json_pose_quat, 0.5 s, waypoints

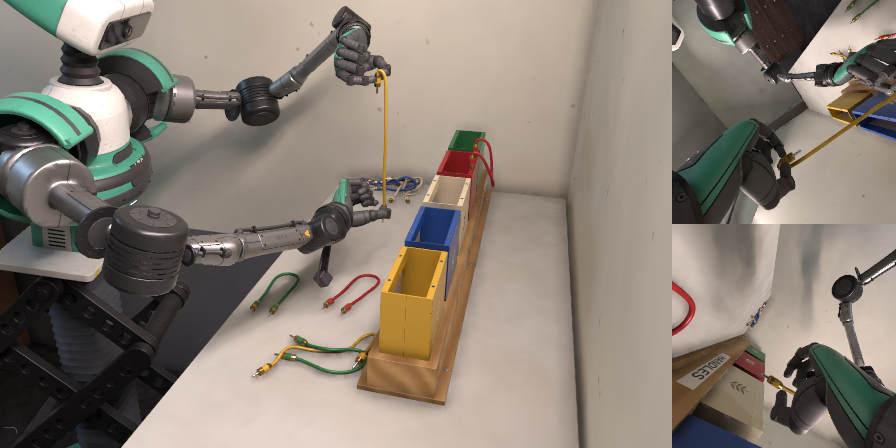R 582 60 155, 85 52 -5, -52 85 2, 11, tips 18 29 106, 18 65 108, 6 44 74, -10 40 66, -22 39 59. L 570 60 399, 71 -68 -18, 70 70 12, 0, tips 18 -35 107, 19 -56 108, 7 -45 63, -10 -43 56, -22 -42 51. Base. Camera 588 -1080 641, -8 90 -42, 100 8 -1
{"right": {"position": [0.582, 0.060, 0.155], "rotation": [0.659, -0.190, 0.701, 0.194], "gripper": 0.011, "thumb": [0.018, 0.029, 0.106], "index": [0.018, 0.065, 0.108], "middle": [0.006, 0.044, 0.074], "ring": [-0.010, 0.040, 0.066], "little": [-0.022, 0.039, 0.059]}, "left": {"position": [0.570, 0.060, 0.399], "rotation": [0.607, 0.330, 0.695, -0.201], "gripper": 0.000, "thumb": [0.018, -0.035, 0.107], "index": [0.019, -0.056, 0.108], "middle": [0.007, -0.045, 0.063], "ring": [-0.010, -0.043, 0.056], "little": [-0.022, -0.042, 0.051]}, "base": [0.000, 0.000, 0.000]}

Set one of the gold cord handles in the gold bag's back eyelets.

{"right": {"position": [0.592, 0.066, 0.148], "rotation": [0.659, -0.189, 0.701, 0.193], "ring": [-0.010, 0.040, 0.065], "little": [-0.021, 0.039, 0.058]}, "left": {"thumb": [0.019, -0.046, 0.102], "index": [0.022, -0.042, 0.097], "middle": [0.007, -0.044, 0.063]}}
